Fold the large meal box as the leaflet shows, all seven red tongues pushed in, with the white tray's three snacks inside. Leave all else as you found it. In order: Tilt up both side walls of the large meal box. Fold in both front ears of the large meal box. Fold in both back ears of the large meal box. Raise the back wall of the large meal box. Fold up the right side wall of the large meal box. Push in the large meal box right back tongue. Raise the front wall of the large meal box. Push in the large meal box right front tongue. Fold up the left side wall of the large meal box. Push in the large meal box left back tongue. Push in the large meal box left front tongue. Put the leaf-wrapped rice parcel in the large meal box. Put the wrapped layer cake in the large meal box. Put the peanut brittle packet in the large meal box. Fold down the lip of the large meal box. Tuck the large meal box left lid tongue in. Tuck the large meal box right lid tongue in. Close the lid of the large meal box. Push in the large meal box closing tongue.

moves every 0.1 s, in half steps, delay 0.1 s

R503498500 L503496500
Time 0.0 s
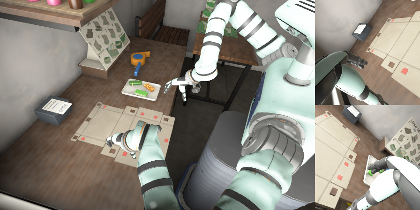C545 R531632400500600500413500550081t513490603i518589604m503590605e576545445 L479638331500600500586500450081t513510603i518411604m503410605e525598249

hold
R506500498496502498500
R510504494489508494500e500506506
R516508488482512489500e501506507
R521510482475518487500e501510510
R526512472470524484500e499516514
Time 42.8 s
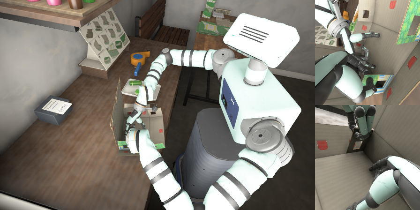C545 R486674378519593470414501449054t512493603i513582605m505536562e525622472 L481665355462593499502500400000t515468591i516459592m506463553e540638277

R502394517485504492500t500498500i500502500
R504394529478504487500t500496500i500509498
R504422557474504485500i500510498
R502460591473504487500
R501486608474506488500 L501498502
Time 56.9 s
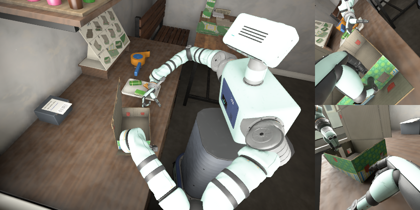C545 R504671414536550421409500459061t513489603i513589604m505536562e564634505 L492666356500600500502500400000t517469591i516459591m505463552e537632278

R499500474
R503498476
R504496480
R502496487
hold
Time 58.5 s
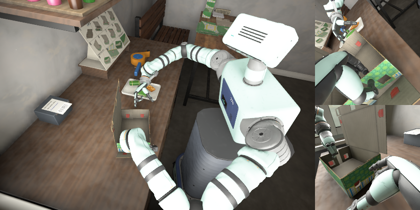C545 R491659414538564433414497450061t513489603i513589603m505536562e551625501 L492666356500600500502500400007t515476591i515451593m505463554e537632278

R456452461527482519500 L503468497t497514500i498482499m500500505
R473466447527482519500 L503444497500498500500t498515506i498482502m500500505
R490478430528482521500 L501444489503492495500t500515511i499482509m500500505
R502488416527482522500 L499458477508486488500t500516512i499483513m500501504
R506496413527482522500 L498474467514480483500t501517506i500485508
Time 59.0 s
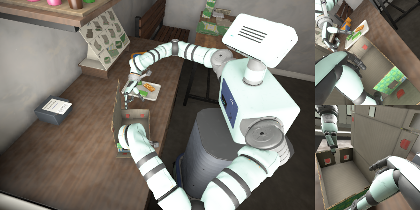C545 R484652398534585459425498434061t513489603i513589603m505536562e534617488 L492656353504600503508502400045t513499602i512421602m505463561e537626275

R508504414525484520500 L497484463517476480500t500511501i501491502
R508524424522488516500e457492432 L496490461516474478500i501495499
R506548439515490511500e469510440 L496492461516474478500
R505574456508494506500e484540453 L497492463516474478500i500498500
R502592475e494558468 L497494463516472478500
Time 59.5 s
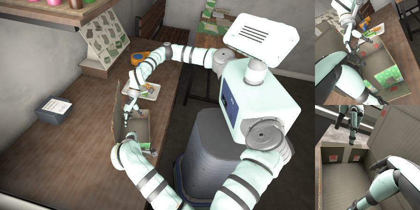C545 R484663380527594478433502426061t513489603i513589603m505536562e524618472 L491653343521595521533513407061t513510603i513411603m505464562e544626268

R501574489 L497496463516474478500
R503544497 L497498466516474478500
R504528502 L497502469516474478500
R504522502 L499508472516474478500
R503512500 L499512477516474478500
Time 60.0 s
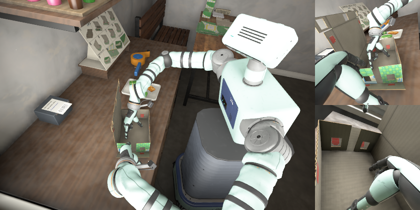C545 R484676378526594478433501426061t513489603i513589603m505536562e524626469 L489654334532585542559517421061t513510603i513411604m505464562e551628262

L499516480516472478500
R501506502 L498522486516472478500
L498528489516474478500
Ri500499500 L499532493516474478500
L500534494516474478500
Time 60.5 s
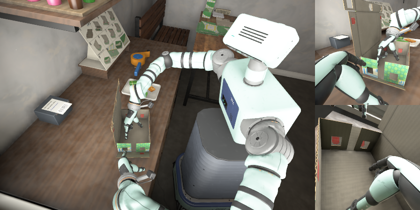C545 R484677378525594477433500426061t513489603i513589603m505536562e525626469 L489660331535569563580513441061t513510603i513411604m505464562e558632259

L500536497516474478500
Rt499501500 L500538497516472478500
Ri499498500 L502538499516472478500
Rt498501500i499497501 L503536500514476480500
Ri500495502 L501524504510486487500
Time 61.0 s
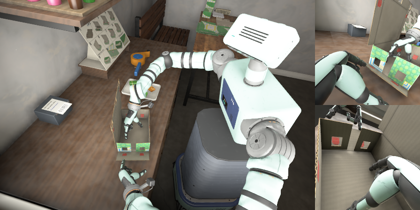C545 R484677378525594477433500426062t513488603i512589603m505536562e525627469 L489670330529552581594502465060t513510603i512411604m505464562e565639259

Rt499502501i500493502 L501508507
Rt500503501i501491502
Ri501490503
Ri500489503
Rt499504501i500487503
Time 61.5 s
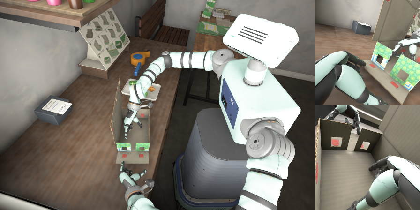C545 R484677378525594477433500426061t513488603i513588604m505536562e525627469 L489671330529550582594500467061t513510603i513411604m505464562e565640259

Ri500486503
Ri500486503
hold
L503496503
hold
Rt499503500 L501496502
L502496499
L500498487
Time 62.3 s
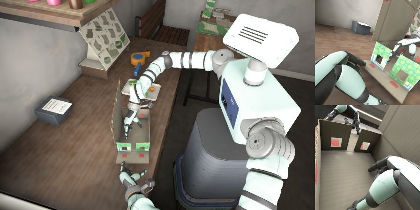C545 R484676378525594477433500426059t513490603i513585605m505536562e525626469 L489671330529550582594500467061t513510603i513411604m505464562e565640259

L499500477500502500500
Rt499503500 L500500484
Rt499504500i499489502
Rt499503500 L501496502
hold
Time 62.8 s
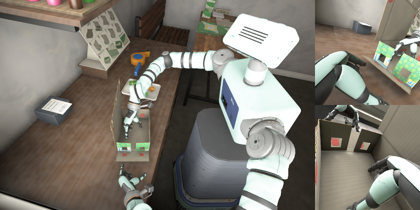C545 R484676378525594477433500426056t513492603i513585605m505536562e524626469 L488671327530550582594500466061t513510603i513411604m505464562e565640259

hold
L500500516
L499502533
L499500545
Ri499489502 L499496551
L498484547
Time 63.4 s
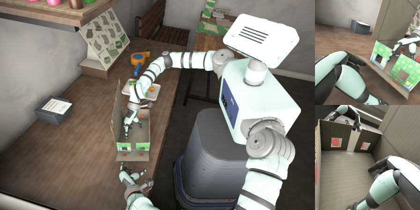C545 R484676378525594477433500426056t513492603i513585605m505536562e524626469 L488672334530550582594500466061t513510603i513411604m505464562e563641261

L498470541
L500474534
L501484528
L501490523
L500496518
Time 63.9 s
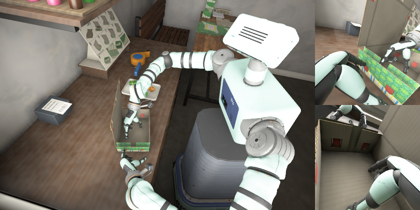C545 R484676378525594477433500426056t513492603i513585605m505536562e524626469 L488667344530550582594500466061t513510603i513411604m505464562e559639262

L501504510
L501512504
L501512507
Ri499489502 L501510510i501501500
L500508513
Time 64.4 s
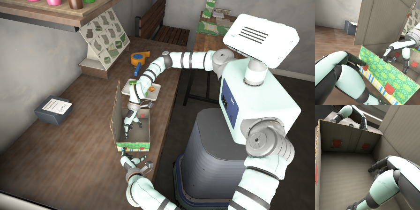C545 R484676378525594477433500426055t513493603i512584605m505536562e525626469 L488669346529550582594501466061t513510603i513411604m505464562e559641263

L502506514
Rt500499500 L502506511
Rt500498500
Rt500499500
Ri500493501
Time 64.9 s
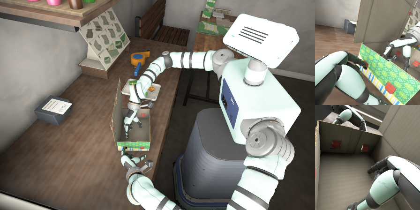C545 R484676378524594476433499426054t513492603i512581606m505536562e525627470 L488671347529550582594500466060t513510603i512412604m505464562e558642264

Rt500498501i501493501 L500496503
L496490493
Rt500498500 L496482480
L520486483
L547496494i500499500
L560500499
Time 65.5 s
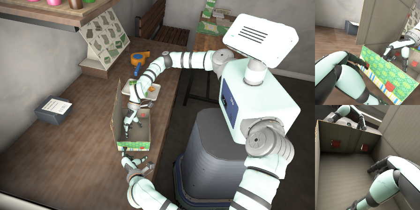C545 R484676378524594476432499426057t513490603i513582606m505536562e525627470 L492669344529550582594500466060t513510603i513411604m505464562e562640261

L561502500e534484476
Ri500492501 L562502502e534482478
L559502504e534488481
L536502511e516498494
L514504519e494506505
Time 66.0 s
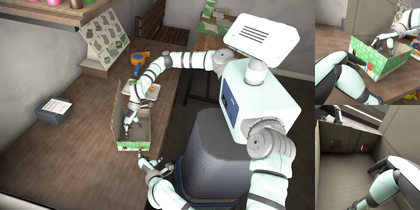C545 R484676378524594476432499426057t513490603i513582605m505536562e525626470 L507670345529550582594500466061t513510603i513411604m505464562e571636255

L501502520e488508508
L499500517
hold
Li501499500
hold
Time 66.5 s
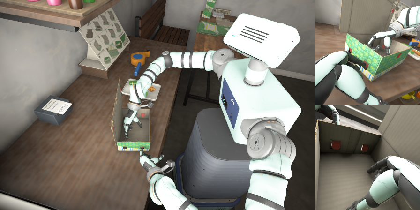C545 R484676378524594476432499426057t513490603i513581605m505536562e525626470 L507671348529550582594500466060t513510603i512412604m505464562e570637256

hold
L501498504i502499500
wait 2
Ri501492501
Li503498499
hold
Ri501493502
Ri501493502 Li503497499
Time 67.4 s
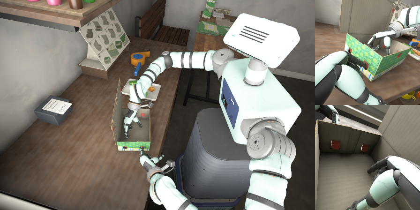C545 R484676378524594476432499426056t513490603i513581605m505536562e525626470 L507671348529550582594500466060t513510603i512413604m505464562e569637256

hold
Li504496499
hold
Li504495498
Ri501494501
Ri500495500
Li504495498
hold
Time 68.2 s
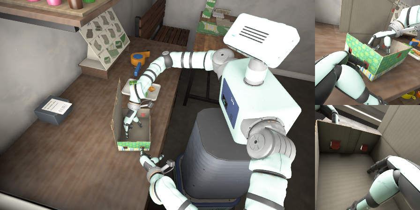C545 R484676378524594476432499426056t513490603i513581605m505536562e525626470 L507671348529550582594500466060t513510603i513413604m505464562e569637256

Ri500495501 Li504494498
hold
Ri500494501
L500496506i504494498
Ri501493501
Li503494498
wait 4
Li502495498
hold
Li502496498
hold
hold
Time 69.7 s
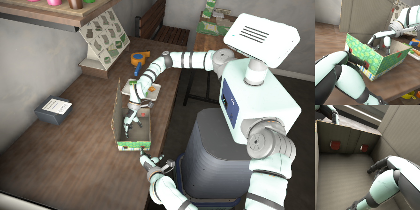C545 R484676378524594476432499426056t513490603i513581605m505536562e525626470 L507671348529550582594500466061t513510603i513411604m505464562e569637256

hold
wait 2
Rt500507501i500496501 L498490494
Rt500511498i499493494 L493484482
Rt500514493i500488486 L489478469
R506504500503498497500t500517488 L486474462498502501500i499499500
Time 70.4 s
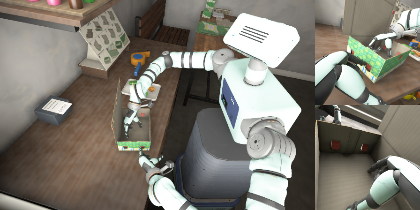C545 R484676378525594478433501426046t515496602i513573600m505536562e525626469 L505668344530550582594500466061t513510603i515410604m505464562e571635255

R506470500503496503500t498515489i500492491 L476468460488506508500i498501500
R505430503504492510500t499512493i500492498 L469464464475510514500
R511426509504484517500t500509497i500496499 L468460466470512518500
R513438512507476523500t500504499i500496500 L471460467470512518500
R512446514509474526500t500503500i500498500 L480462467470512518500
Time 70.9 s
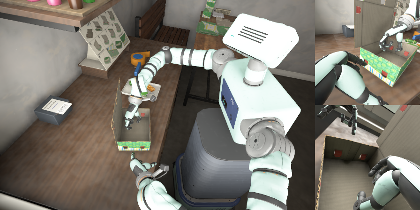C545 R486663380516597484442496419022t513515591i514563591m505536562e524618472 L497660333529569567590504457061t513510603i513411604m505464562e566625253

R510450512509474526500 L488464468470512518500
R510454515509474526500 L501464467470512518500
R509460519509474526500t500505498i501492497m500500499 L514462470470512518500
R505470524509474526500t501500500i500499500m500500501 L526460472470514518500
R504480529509474526500t501500500i500502500 L536462471470514518500
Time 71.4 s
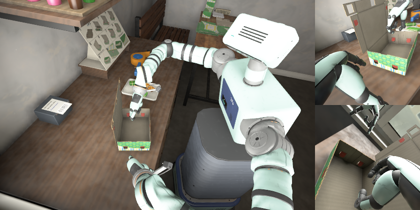C545 R487652385492600495466493406015t513519590i514557590m505536562e526611477 L498651323521589541584505445061t513510603i513411604m505464562e568611250

R502492536508474525500m500500501 L540462470470512518500
R498500541508474525500 L542462472470512518500
R495508544509476526500 L543462473472514516500
R492512546509476526500 L542462472472514516500
R491514548509474526500 L542464472470512518500
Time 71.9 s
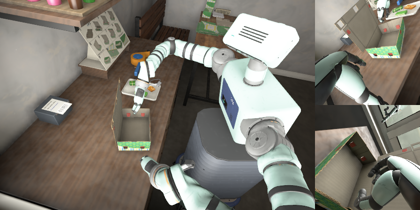C545 R485653396468595499491496401018t514518590i514561591m505536563e531612485 L508641314508599513576503435061t513510603i513411604m505464562e580592248

R494516545510476523500 L540466473472512516500
R498508528507486515500 L527478485484508509500
R501502510502496506500 L512492495
hold
hold
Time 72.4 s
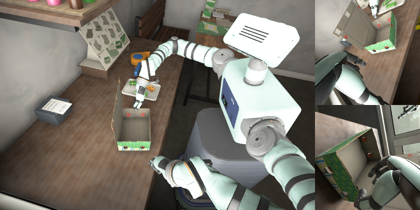C545 R483656402457591499503500400018t514518590i514561591m505536563e535614489 L513637310500600500572500430061t513510603i513411604m505464562e588580251

hold
hold
R503496503
R504496505 L504498499
L504498499
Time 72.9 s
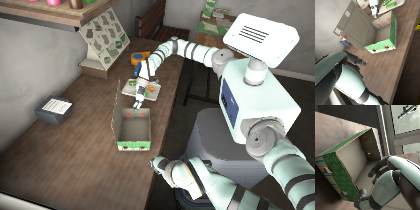C545 R483655402458591499503500400018t514518590i514561591m505536563e535614489 L513637310500600500572500430061t513510603i513411604m505464562e588580251

hold
hold
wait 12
R489522499500498500500t500505500i500495500
R477544498
R477542498
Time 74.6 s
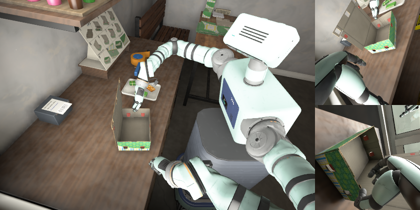C545 R481661402458591498504500400013t514521591i514558591m505536563e534617488 L513637310500600500572500430061t513510603i513411604m505464562e588580251

R484528500i500496500
R496512501i500496501
Rt500501500i500496500
R503498500t501503500i501495500
Rt501503500i501495500
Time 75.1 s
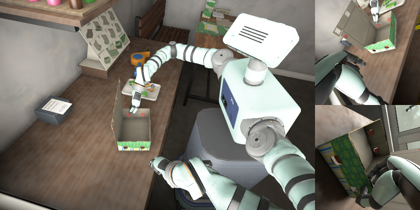C545 R478665402458591499504500400008t514524591i515552592m505536563e534620487 L513637310500600500572500430061t513510603i513411604m505464562e588580251

Rt500503500i500495500
Rt500503500i500495500
Rt500503500i501495500
Rt500503500i501495500
Rt500504500i501496500
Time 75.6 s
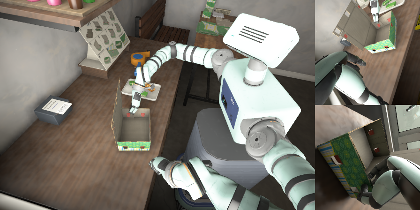C545 R478665402458591499504500400000t515528591i516545592m505536563e534620487 L513637310500600500572500430061t513510603i513411604m505464562e588580251

Rt500504500
Rt500503498i500496498m500500499
Rt501511493i502489492m500500498
Rt503517487i504483485m500500497
Rt503519487i504483485m500500497
Rt503521486i505481484m500500497
Rm500500497
hold
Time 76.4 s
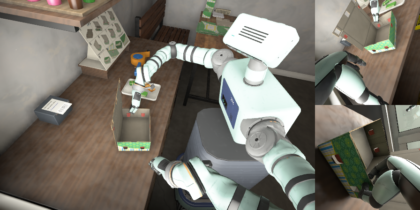C545 R478665402458591498504500400000t515531591i516542592m506536558e534620487 L513637310500600500572500430061t513510603i513411604m505464562e588580251

Ri505481483m500500497
Rt503518488i504483486m500500498
Rt501508496i502492495m500500499
Rt500499500i500500501m500500502
Ri500501500m500500502
Rt500498500i500502500
Rt500498500i500503500
Rt500495500i499505500
Rt500491500i499512500m500500502
Rt499487500i498516499m500500504
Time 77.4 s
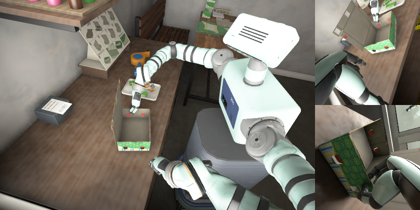C545 R478665402458591499504500400003t515527591i515547592m506537558e534620487 L513637310500600500572500430061t513510603i513411604m505464562e588580251

Rt499489500i498514499
Rt499494500
Rm500500501
hold
hold
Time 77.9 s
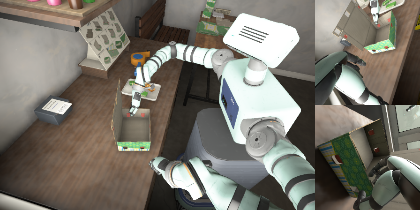C545 R478665402458591499504500400022t513515591i513563591m506536562e534620487 L513637310500600500572500430061t513510603i513411604m505464562e588580251

Rm500500501
hold
R503494500
R511478501
R521458503
R523446514500502497500
R520446530499506493500
R512452553497512484500
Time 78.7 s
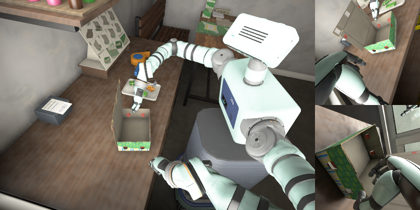C545 R482656404459591499502500400022t513515591i513563591m506536562e536613491 L513637310500600500572500430061t513510603i513411604m505464562e588580251

R501458578496516477500
R496462590496520474500
R496464590498520473500
R496462590498520473500
R496462590498522473500
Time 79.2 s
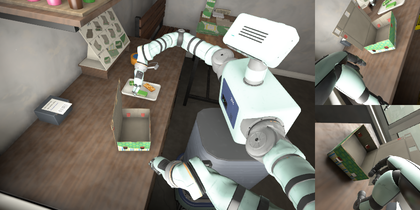C545 R483646425479598501485498401022t513515591i513563591m506536562e546603500 L513637310500600500572500430061t513510603i513411604m505464562e588580251

R495464592498522473500
R496464590496520474500
R498476562498512483500
R500490524499504493500
hold
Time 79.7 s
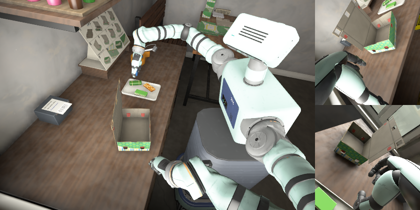C545 R483638446500600500470500405022t513515591i513563591m506536562e552599503 L513637310500600500572500430061t513510603i513411604m505464562e588580251

hold
hold
hold
hold
R502498499
hold
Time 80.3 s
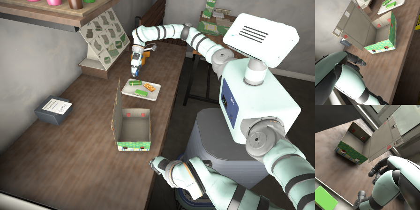C545 R483638446500600500470500405022t513515591i513563591m506536562e551599503 L513637310500600500572500430061t513510603i513411604m505464562e588580251

hold
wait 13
Re496510498
Re493530498
Re488546495
Re489552494
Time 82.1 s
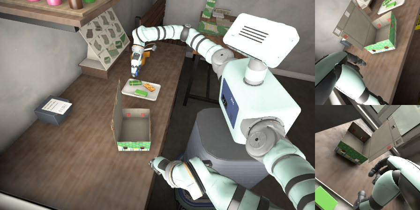C545 R483638446500600500470500405022t513515591i513563591m506536562e551604503 L513637310500600500572500430061t513510603i513411604m505464562e588580251

Re487554490
Re485558486
Re488552486
hold
hold
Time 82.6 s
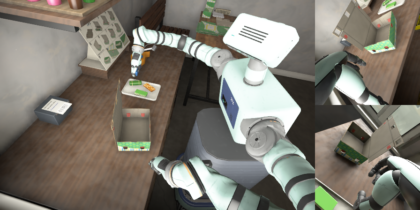C545 R483639446500600499470499405022t513515591i513563591m506536562e549616501 L513637310500600500572500430061t513510603i513411604m505464562e588580251

hold
hold
Rt500499501i500503501m500500501
Rt500491508i500515505m499504512
Rt500477511i501531504m498526531
Rt500465504i504539498m498551532
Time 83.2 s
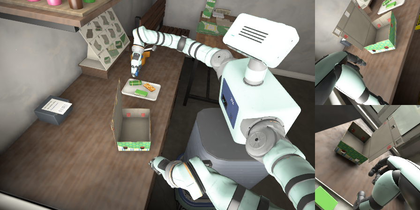C545 R483638446500600500470500405033t514510596i513573595m505538570e549616501 L513637310500600500572500430061t513510603i513411604m505464562e588580251

Rt498463490i505529494m499562517
Rt499475487i504517493m500552498
hold
hold
hold
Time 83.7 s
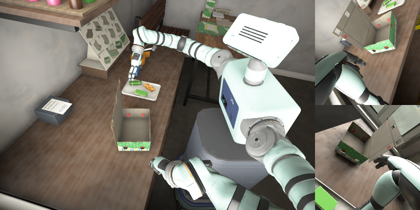C545 R483638446500600500470500405081t512470590i518609590m503609592e549616501 L513637310500600500572500430061t513510603i513411604m505464562e588580251

R497518527500488500500t500505505i500495504m500495505
R492538552500474500500t500511509i500490508m500488509
R491544560500470500500t500511509i500489509m500488509
R491544560500470500500t500508506i500489508m500487508
R493544559500470500500t500505503i500488508m500488506
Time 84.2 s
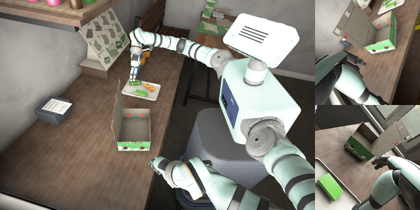C545 R481647456500600499488499401081t512479598i518600598m503599600e548620500 L513637310500600500572500430061t513510603i513411604m505464562e588580251

R493544559500470500500t500504502i500487507m500488504
R493544559500470500500t500505502i500486504m500488502
R495540555501472502500t500507503i500487502m500490501
R496524532501484502500t500507503i500489500m500488500
R501506510t500509503m500488500
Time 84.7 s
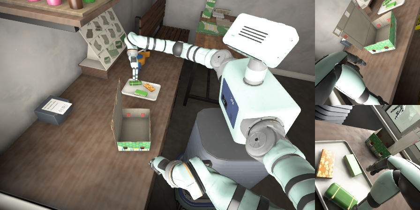C545 R479659472500600497515497401080t512487602i518579607m503581605e544623496 L513637310500600500572500430061t513510603i513411604m505464562e588580251

R503496500t500510502i500492499m500489500
Rt500509501i500496500m500495500
Rt500509500i500495500m500497500
Rt500512500i500497500
Rt500504501i500497500m500498500
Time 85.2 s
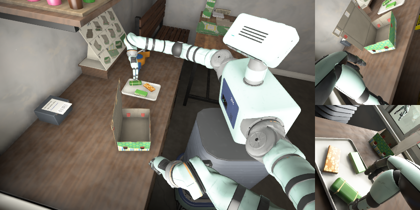C545 R479659472500600498515498401056t512501604i518570605m503569605e544623496 L513637310500600500572500430061t513510603i513411604m505464562e588580251

R500496500t501515500i500488499m500494499
Rt500504500i500499500m500499500
R502496499500498500500t500502499m500501500
Rt500499499
hold
